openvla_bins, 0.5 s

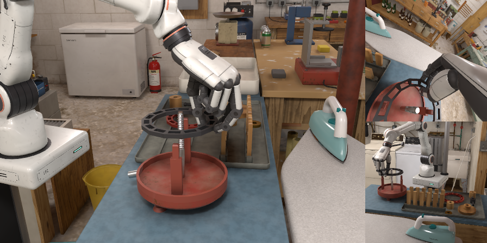R 70 1 852, -1 91 41, 93 17 -34, 18, tips 20 42 177, 33 81 178, 8 82 177, -14 61 80, -31 59 72. Base. Camera 538, -2 -93 -38

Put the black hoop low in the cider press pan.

130 152 138 132 130 131 7 128 128 128 128 128 128 128 128 128 128 128 128 128 128 128 128 128 128
